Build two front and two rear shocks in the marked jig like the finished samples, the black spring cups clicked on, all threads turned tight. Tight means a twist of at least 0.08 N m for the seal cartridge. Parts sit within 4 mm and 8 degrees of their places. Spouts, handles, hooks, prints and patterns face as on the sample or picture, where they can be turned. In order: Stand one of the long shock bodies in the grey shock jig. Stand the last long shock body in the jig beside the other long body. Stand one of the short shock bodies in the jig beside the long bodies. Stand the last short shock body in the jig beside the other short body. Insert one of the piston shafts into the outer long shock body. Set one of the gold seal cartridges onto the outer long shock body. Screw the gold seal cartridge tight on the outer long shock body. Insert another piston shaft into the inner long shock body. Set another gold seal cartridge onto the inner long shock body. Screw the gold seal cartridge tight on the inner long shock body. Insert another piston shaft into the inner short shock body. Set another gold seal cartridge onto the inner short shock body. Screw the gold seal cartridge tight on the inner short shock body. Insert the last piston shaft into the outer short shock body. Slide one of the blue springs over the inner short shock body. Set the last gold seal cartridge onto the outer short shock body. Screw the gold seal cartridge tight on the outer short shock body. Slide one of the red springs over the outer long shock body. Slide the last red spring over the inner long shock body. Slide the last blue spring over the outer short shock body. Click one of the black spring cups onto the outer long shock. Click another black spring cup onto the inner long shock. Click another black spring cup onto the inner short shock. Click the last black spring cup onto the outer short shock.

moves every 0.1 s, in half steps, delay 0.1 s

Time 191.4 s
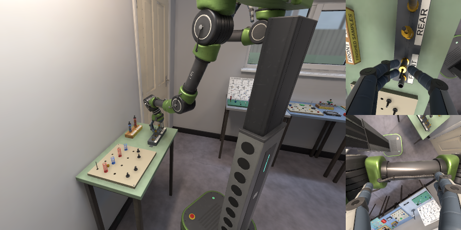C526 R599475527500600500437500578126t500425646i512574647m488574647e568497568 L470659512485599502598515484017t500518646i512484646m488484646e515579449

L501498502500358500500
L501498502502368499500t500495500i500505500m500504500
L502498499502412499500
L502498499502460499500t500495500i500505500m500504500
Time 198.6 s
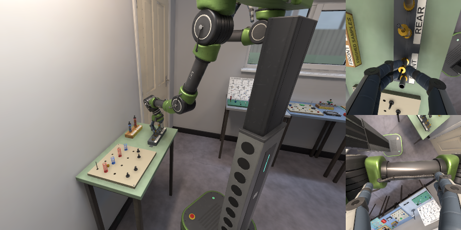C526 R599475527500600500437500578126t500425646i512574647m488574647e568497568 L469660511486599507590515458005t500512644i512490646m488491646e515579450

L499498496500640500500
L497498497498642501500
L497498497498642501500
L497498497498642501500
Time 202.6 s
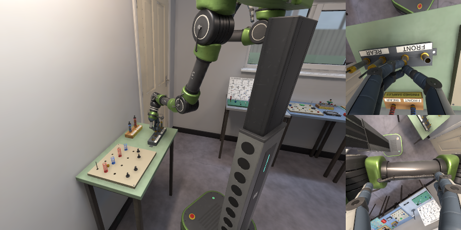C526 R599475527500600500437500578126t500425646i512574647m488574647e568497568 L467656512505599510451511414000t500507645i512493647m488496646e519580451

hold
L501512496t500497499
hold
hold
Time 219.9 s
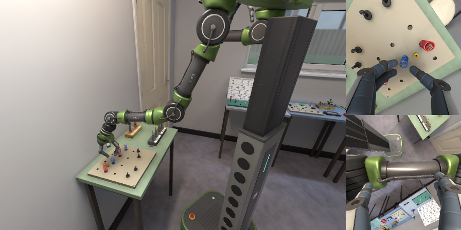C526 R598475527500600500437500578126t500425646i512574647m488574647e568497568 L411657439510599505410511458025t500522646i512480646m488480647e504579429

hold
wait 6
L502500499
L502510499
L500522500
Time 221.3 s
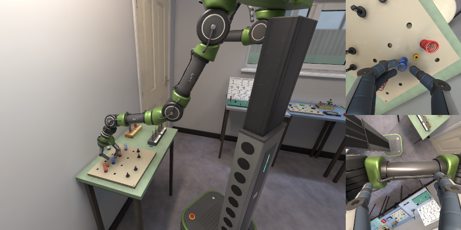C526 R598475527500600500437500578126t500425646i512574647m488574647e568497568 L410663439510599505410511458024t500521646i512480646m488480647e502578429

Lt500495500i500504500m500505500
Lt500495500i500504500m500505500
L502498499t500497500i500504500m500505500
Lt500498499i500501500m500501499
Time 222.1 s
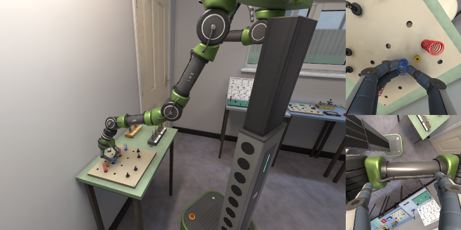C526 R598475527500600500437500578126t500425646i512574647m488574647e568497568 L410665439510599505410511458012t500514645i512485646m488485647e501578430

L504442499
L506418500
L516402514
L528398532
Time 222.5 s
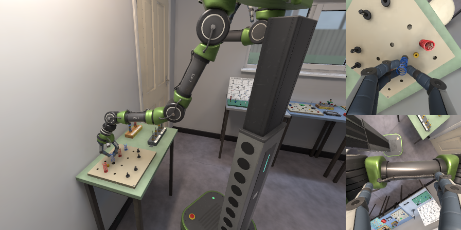C526 R598475527500600500437500578126t500425646i512574647m488574647e568497568 L410655439510599505410511458012t500514645i512485646m488485647e504579429

L549414557
L566436579
L578456592
L582468599
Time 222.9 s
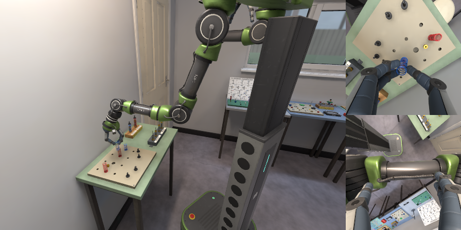C526 R598475527500600500437500578126t500425646i512574647m488574647e568497568 L419641450509599504410510458012t500514645i512485646m488485647e511582430

L583474601
L582478599
L582482599
L583484601
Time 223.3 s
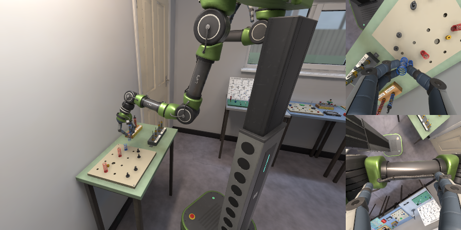C526 R599475527500600500437500578126t500425646i512574647m488574647e568497568 L433637468509599504410510458012t500514645i512485646m488485647e519584432

L585486601
L585488601
L583490601
L583492601
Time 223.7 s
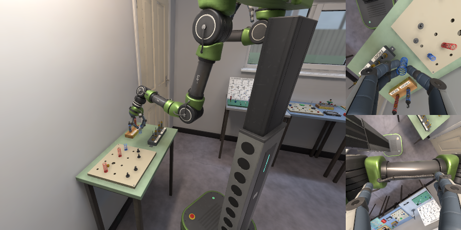C526 R599475527500600500437500578126t500425646i512574647m488574647e568497568 L447635485509599504410510458012t500514645i512485646m488485647e523584434

L582494599
L579498596
L570502584
L558504571
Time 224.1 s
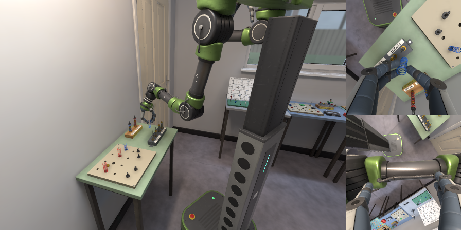C526 R599475527500600500437500578126t500425646i512574647m488574647e568497568 L461634503510599504410510458012t500514645i512485646m488485647e525583439

L543506548
L527508530
L515506515
hold
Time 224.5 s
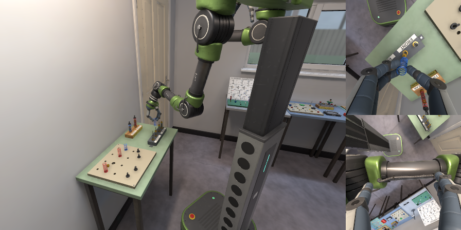C526 R599475527500600500437500578126t500425646i512574647m488574647e568497568 L468635512510599504410511458012t500514645i512485646m488485647e525583443

hold
hold
hold
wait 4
L501508496
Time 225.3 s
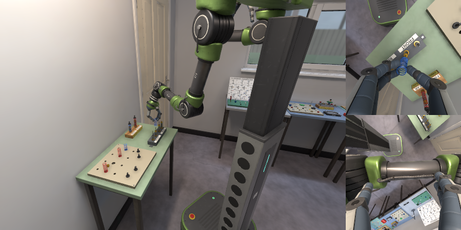C526 R599475527500600500437500578126t500425646i512574647m488574647e568497568 L468636512510599505410511458012t500514645i512485646m488485647e524583444

L501518496502498501500
L501524496
L501526496
L501528496
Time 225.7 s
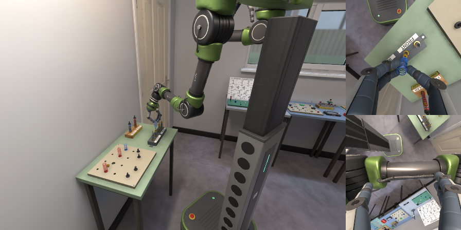C526 R599475527500600500437500578126t500425646i512574647m488574647e568497568 L468639512510599505410511458012t500514645i512485646m488485647e525583443

L501532498
L501528498
L501524498
L501518498
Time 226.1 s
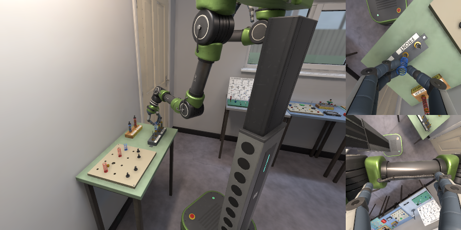C526 R599475527500600500437500578126t500425646i512574647m488574647e568497568 L468644512510599506410511458012t500514645i512485646m488485647e525583443

L501514498
L500510500
L500510500
hold
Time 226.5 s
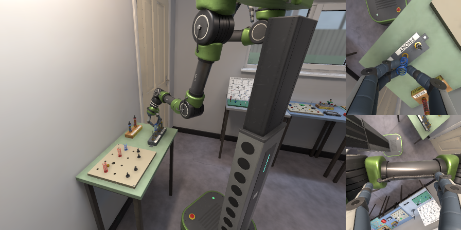C526 R599475527500600500437500578126t500425646i512574647m488574647e568497568 L468647512509599506410511458012t500514645i512485646m488485647e525583443

L501502498
hold
hold
L501504498t500495499m500507498
L501512498
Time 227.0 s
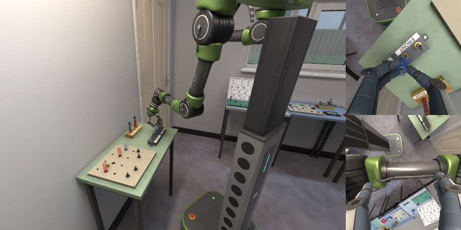C526 R599475527500600500437500578126t500425646i512574647m488574647e568497568 L468648512509599506410511458012t500514645i512485646m488485647e525583443

L501524498
L500530500
L500534500
L501532498
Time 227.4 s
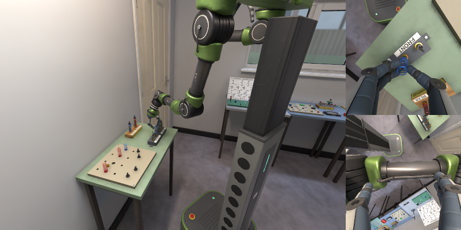C526 R599475527500600500437500578126t500425646i512574647m488574647e568497568 L468652512509599506410511458012t500515646i512486646m488486646e525583443

L501524498
L501514498
hold
hold
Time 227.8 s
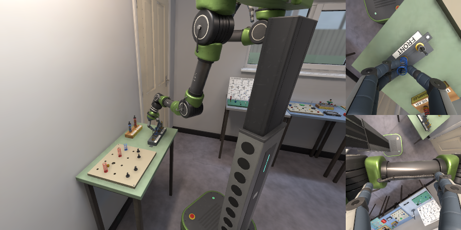C526 R599475527500600500437500578126t500425646i512574647m488574647e568497568 L468656512509599506410511458012t500515646i512486646m488486647e524582444

hold
Lt500495498i500503499m500504498
L501500498t500498500i500501500m500501500
Lt500501500i500499500m500499500
Lt500502500i500498500m500498500
L501496498t500504500i500497500m500497500
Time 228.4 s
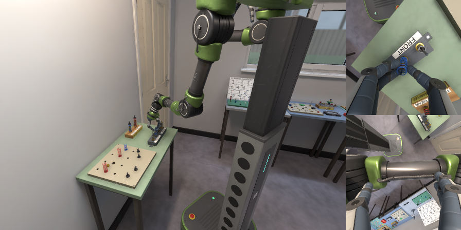C526 R599475527500600500437500578126t500425646i512574647m488574647e568497568 L468656512509599506410511458013t500516646i512485646m488485647e524582444

L501486498t500505500i500495500m500496500
L502470499t500505500i500495500m500495500
L502444499i500497500m500497500
L496422495
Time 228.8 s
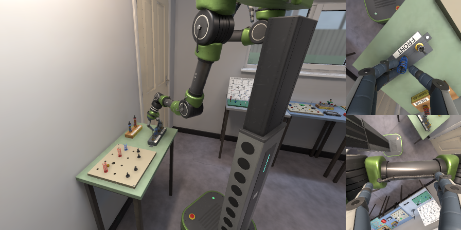C526 R599475527500600500437500578126t500425646i512574647m488574647e568497568 L468655512509599506410511458021t500520646i512482646m488482647e524583444

L476428467
L450448435t500497500i500503501m500503500
L431476410t500495498i500501500m500503499
L422490400t500497499i500502500m500502500
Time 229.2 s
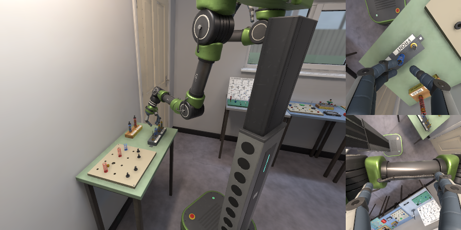C526 R599475527500600500437500578126t500425646i512574647m488574647e568497568 L466643509509599506410511458025t500522646i512480646m488480647e525583440

L419500398t500499500
L421504398i500501500
L421508398
L421508398498500501500
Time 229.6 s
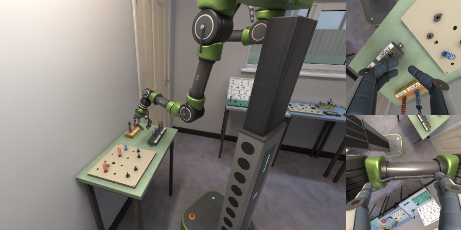C526 R599475527500600500437500578126t500425646i512574647m488574647e568497568 L453642492510599506410512458020t500519645i512482646m488482647e525584435

L421512398
L421514398
L422516400
L424518399
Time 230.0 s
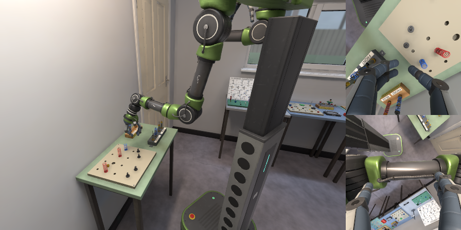C526 R599475527500600500437500578126t500425646i512574647m488574647e568497568 L437644472510599506410512458019t500519646i512482646m488482647e521584433

L424522399
L424524399
L424530401
L425534403
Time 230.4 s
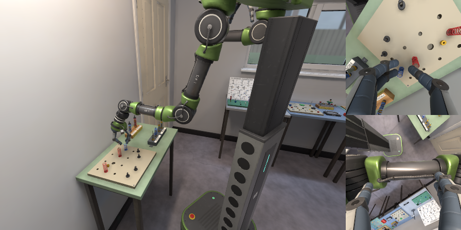C526 R599475527500600500437500578126t500425646i512574647m488574647e568497568 L423648455511599506410512458019t500519646i512482646m488482647e515583431

L428542408
L434550415498502501500
L449554431
L465554450
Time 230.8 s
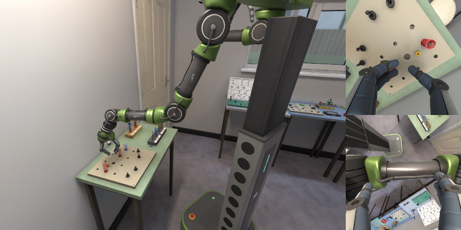C526 R598475527500600500437500578126t500425646i512574647m488574647e568497568 L410656439511599505410512458019t500519646i512482646m488482647e503579429

L481544470
L492530486
L499516496
hold
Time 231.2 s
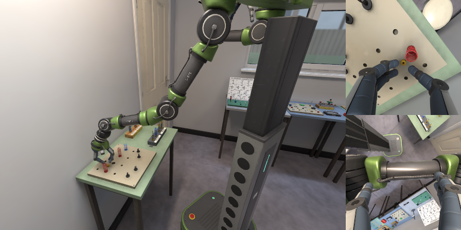C526 R598475527500600500437500578126t500425646i512574647m488574647e568497568 L405664432511599505410512458019t500519646i512482646m488482647e495576428

hold
L504498499
hold
hold
hold
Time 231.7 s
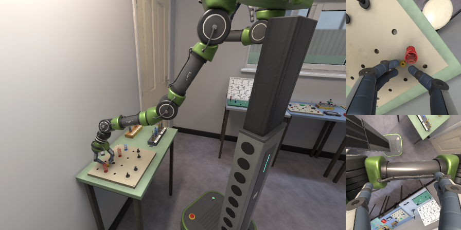C526 R598475527500600500437500578126t500425646i512574647m488574647e568497568 L405665432510599505410511458019t500519646i512482646m488482647e495576428

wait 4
L502506499
L502518499501498502500
L502528499
L504530501t500496500i500503500m500504500
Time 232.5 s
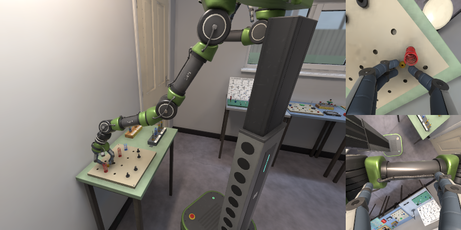C526 R598475527500600500437500578126t500425646i512574647m488574647e568497568 L405667432510599505410511458019t500519646i512482646m488482647e494575428

L504524501t500494500i500504500m500505500
L502514499i500504500m500505500
L502504499t500494500i500505500m500505500
Lt500495500i500505500m500505500
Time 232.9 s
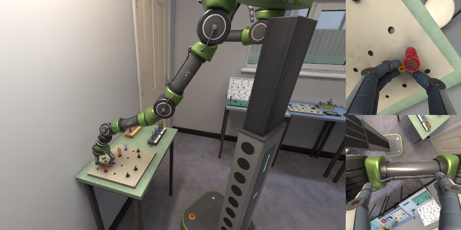C526 R598475527500600500437500578126t500425646i512574647m488574647e568497568 L404671432510599505410511458010t500513646i512486646m488487647e492574428

Lt500500499i500505500m500503500
Lt500497498i500501499m500503498
Lt500494497i500503498m500505497
L504498499t500491496i500505497m500506497
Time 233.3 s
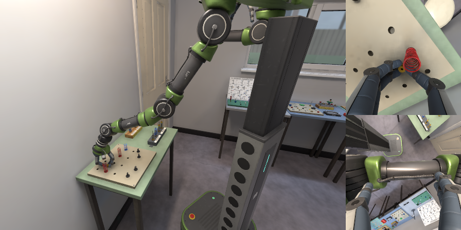C526 R599475527500600500437500578126t500425646i512574647m488574647e568497568 L405671432509599505410511458007t500513645i512488647m488489647e492574428

L504486499t500494498i500504498m500504498
L505468503m500504499
L518444518500496500500
L535426536500494500500
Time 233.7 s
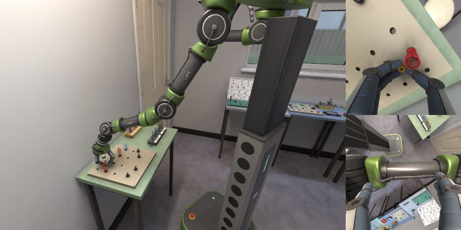C526 R598475527500600500437500578126t500425646i512574647m488574647e568497568 L405670432510599505410511457005t500511645i512488646m488489646e493575428

L556424557500492500500
L569432574500490500500t500494498m500505498
L578444584499490498500t500493497i500505498
L581452587499490498500m500506497
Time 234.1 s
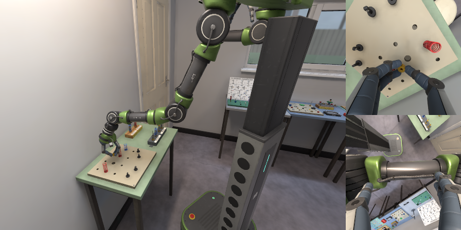C526 R599475527500600500437500578126t500425646i512574647m488574647e568497568 L414656442509599505412510453005t500511645i512488646m488489646e506580429

L582458591501490498500
L584464591502490499500i500506498m500506498
L584470591502490499500
L584472591500490500500
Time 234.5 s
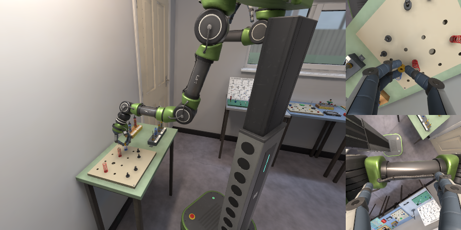C526 R598475527500600500437500578126t500425646i512574647m488574647e568497568 L428649458509599506415511448005t500510644i512488646m488489646e517583431

L584476592499488498500
L584478592499488498500
L585480594501490498500
L584482592502490499500
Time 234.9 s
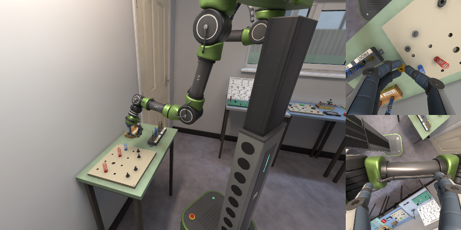C526 R599475527500600500437500578126t500425646i512574647m488574647e568497568 L442645475508599506419510442005t500510644i512488646m488489646e523584432

L584486591501490498500
L581490587501490498500
L569494576501492498500
L559500562500494500500
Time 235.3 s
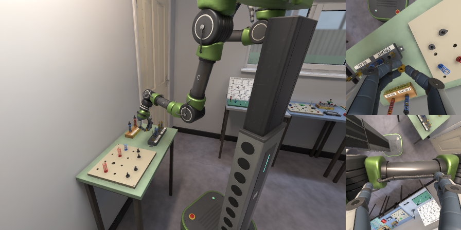C526 R599475527500600500437500578126t500425646i512574647m488574647e568497568 L457643491508599507423511437005t500510644i512488646m488489646e525584435

L542504544500496500500
L527506528t500496499i500503499m500504499
L514504513501498498500
hold
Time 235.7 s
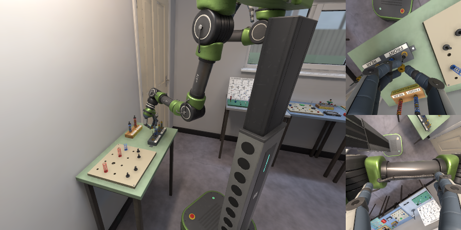C526 R599475527500600500437500578126t500425646i512574647m488574647e568497568 L464644499508599507424510435005t500511645i512488646m488489647e526584438

L502500499t500495498
hold
hold
hold
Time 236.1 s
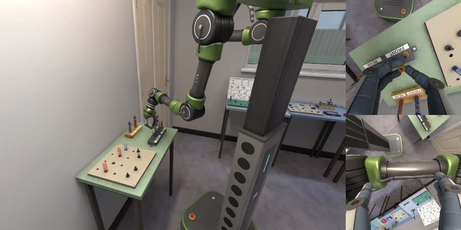C526 R599475527500600500437500578126t500425646i512574647m488574647e568497568 L464644499509599507425511435005t500511645i512488646m488489647e526584438

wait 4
L501504498
L503508495501500502500
L503510495
L503510495
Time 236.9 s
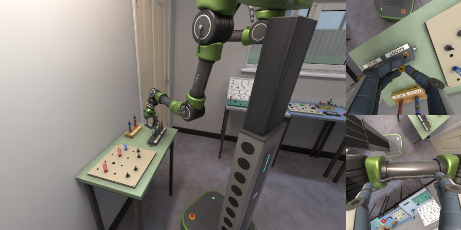C526 R599475527500600500437500578126t500425646i512574647m488574647e568497568 L464645499509599507425511435005t500511645i512488646m488489647e526584438

L501512496
L501512498
L501512498
L502510499
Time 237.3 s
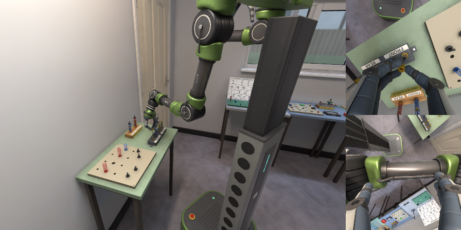C526 R599475527500600500437500578126t500425646i512574647m488574647e568497568 L464647498508599507425511435005t500511645i512488646m488489647e526584437

L501508498
L501506498
L501504498
hold
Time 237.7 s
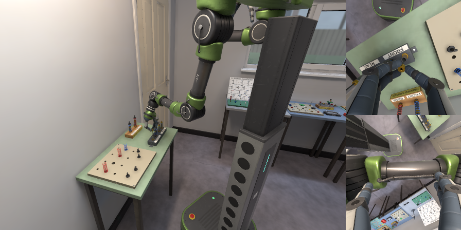C526 R599475527500600500437500578126t500425646i512574647m488574647e568497568 L464649498508599507425511435005t500511645i512488646m488489647e526584438

hold
hold
L502506499
L502514499
L501526498
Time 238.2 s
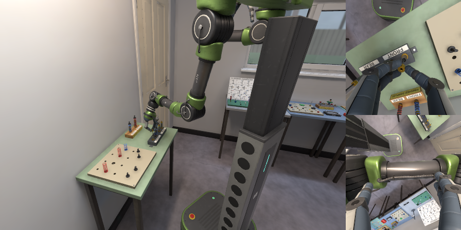C526 R599475527500600500437500578126t500425646i512574647m488574647e568497568 L464649498508599507425511435005t500511645i512488646m488489647e526584438

L501532498
L501534498
L502530499
L501524498
